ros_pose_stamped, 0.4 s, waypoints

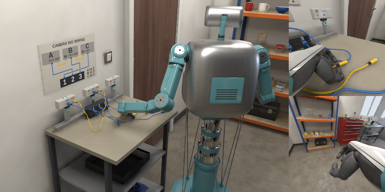R 430 -369 213, 55 15 -82, 26 -97 0, 10, tips 18 30 107, 17 65 108, 7 44 74. L 168 506 -2, 33 -50 -80, -86 -50 -4, 11, tips 18 -28 106, 17 -66 108, 6 -43 74. Base. Camera -1486 537 860, 92 -6 -39, -6 -100 2
right_pose: {position: {x: 0.4297, y: -0.3695, z: 0.2132}, orientation: {x: -0.946, y: -0.125, z: -0.296, w: 0.041}}
right_gripper: {position: 0.0096}
right_thumb: {thumb_x: 0.0177, thumb_y: 0.0296, thumb_z: 0.1066}
right_index: {index_x: 0.0174, index_y: 0.0646, index_z: 0.1082}
right_middle: {middle_x: 0.0066, middle_y: 0.0439, middle_z: 0.0736}
left_pose: {position: {x: 0.1684, y: 0.5057, z: -0.0021}, orientation: {x: 0.819, y: -0.479, z: 0.281, w: 0.141}}
left_gripper: {position: 0.0109}
left_thumb: {thumb_x: 0.0177, thumb_y: -0.0285, thumb_z: 0.1060}
left_index: {index_x: 0.0174, index_y: -0.0657, index_z: 0.1078}
left_middle: {middle_x: 0.0058, middle_y: -0.0431, middle_z: 0.0740}
base: {forward: 0.0000, left: 0.0000, turn_left: 0.000}

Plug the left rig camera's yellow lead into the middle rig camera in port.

right_pose: {position: {x: 0.4298, y: -0.3694, z: 0.2131}, orientation: {x: -0.946, y: -0.125, z: -0.296, w: 0.041}}
right_gripper: {position: 0.0095}
right_thumb: {thumb_x: 0.0174, thumb_y: 0.0292, thumb_z: 0.1064}
right_index: {index_x: 0.0173, index_y: 0.0645, index_z: 0.1082}
right_middle: {middle_x: 0.0066, middle_y: 0.0441, middle_z: 0.0733}
left_pose: {position: {x: 0.1761, y: 0.4947, z: -0.0037}, orientation: {x: 0.819, y: -0.479, z: 0.282, w: 0.141}}
left_gripper: {position: 0.0114}
left_thumb: {thumb_x: 0.0172, thumb_y: -0.0273, thumb_z: 0.1063}
left_index: {index_x: 0.0170, index_y: -0.0660, index_z: 0.1077}
left_middle: {middle_x: 0.0057, middle_y: -0.0431, middle_z: 0.0742}
base: {forward: 0.0000, left: -0.0001, turn_left: 0.000}
